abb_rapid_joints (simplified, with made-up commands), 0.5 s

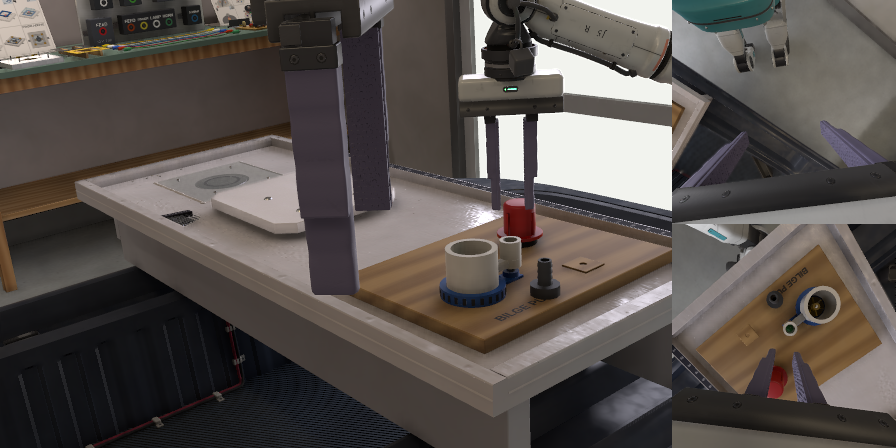R joints -10 80 32 103 -94 114 -82, 335 -526 893, 0 0 -100, 100 2 0, 31. L joints 140 24 -111 85 -46 97 -125, 425 117 1083, 0 0 -100, 0 100 0, 128. Torso joints 250. Base. Camera 332 596 1250, 20 -93 -32, -98 -18 -9
T_ROB_R: MoveAbsJ [-9.8,80.4,32.4,103.3,-94.4,113.8,-82.5], v10, fine, tool0;
T_ROB_R: g_MoveTo 31.0;
T_ROB_L: MoveAbsJ [139.9,24.2,-111.3,85.0,-45.9,96.7,-125.1], v10, fine, tool0;
T_ROB_L: g_MoveTo 128.0;
Set_torso [250.4];
Set_base [0.0,0.0,0.0];

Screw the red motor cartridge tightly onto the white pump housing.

T_ROB_R: MoveAbsJ [-15.8,80.6,39.7,88.3,-100.5,113.1,-104.5], v200, fine, tool0;
T_ROB_R: g_MoveTo 71.1;
T_ROB_L: MoveAbsJ [139.9,24.1,-111.2,84.8,-45.9,96.9,-125.2], v10, fine, tool0;
Set_torso [249.6];
Set_base [0.0,-0.1,0.0];
